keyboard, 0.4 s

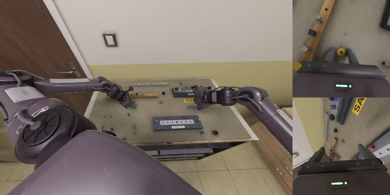R 252 468 388, -48 69 54, 37 72 -59, 110. L -94 597 428, 48 87 15, 30 0 -96, 41. Base. Head 36 50. Camera 625, 0 77 64, 100 0 0

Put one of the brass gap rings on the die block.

R> a71 r1 w38 i11 q22 l23
